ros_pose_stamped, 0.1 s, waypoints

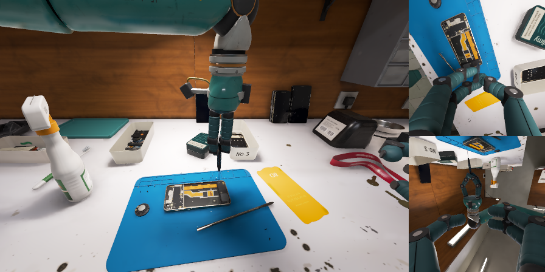R 338 -223 932, 50 87 0, -87 50 -1, 33, tips 0 -26 130, 12 25 131, -12 24 131. L 471 -41 871, 1 0 -100, 96 -29 0, 0, tips 0 9 145, 12 -7 147, -12 3 143. Base. Head -1 29. Camera 199 -1 1047, 88 -1 -48, -1 -100 0
right_pose: {position: {x: 0.3381, y: -0.2226, z: 0.9322}, orientation: {x: -0.356, y: 0.612, z: 0.352, w: 0.613}}
right_gripper: {position: 0.0334}
right_thumb: {thumb_x: 0.0000, thumb_y: -0.0260, thumb_z: 0.1297}
right_index: {index_x: 0.0115, index_y: 0.0247, index_z: 0.1311}
right_middle: {middle_x: -0.0115, middle_y: 0.0245, middle_z: 0.1307}
left_pose: {position: {x: 0.4709, y: -0.0410, z: 0.8712}, orientation: {x: 0.804, y: 0.595, z: 0.003, w: 0.000}}
left_gripper: {position: 0.0000}
left_thumb: {thumb_x: 0.0000, thumb_y: 0.0087, thumb_z: 0.1453}
left_index: {index_x: 0.0115, index_y: -0.0074, index_z: 0.1470}
left_middle: {middle_x: -0.0115, middle_y: 0.0027, middle_z: 0.1434}
base: {forward: 0.0000, left: 0.0000, turn_left: 0.000}
head: {pan: -0.010, tilt: 0.498}

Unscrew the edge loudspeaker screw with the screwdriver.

right_pose: {position: {x: 0.3383, y: -0.2223, z: 0.9320}, orientation: {x: -0.356, y: 0.612, z: 0.352, w: 0.613}}
right_gripper: {position: 0.0337}
right_thumb: {thumb_x: 0.0000, thumb_y: -0.0256, thumb_z: 0.1300}
right_index: {index_x: 0.0115, index_y: 0.0248, index_z: 0.1310}
right_middle: {middle_x: -0.0115, middle_y: 0.0249, middle_z: 0.1305}
left_pose: {position: {x: 0.4725, y: -0.0354, z: 0.8712}, orientation: {x: 0.959, y: 0.284, z: 0.002, w: 0.001}}
left_thumb: {thumb_x: 0.0000, thumb_y: -0.0035, thumb_z: 0.1399}
left_index: {index_x: 0.0115, index_y: 0.0100, index_z: 0.1386}
left_middle: {middle_x: -0.0115, middle_y: 0.0057, middle_z: 0.1420}
base: {forward: 0.0006, left: 0.0006, turn_left: -0.001}
head: {pan: -0.010, tilt: 0.487}
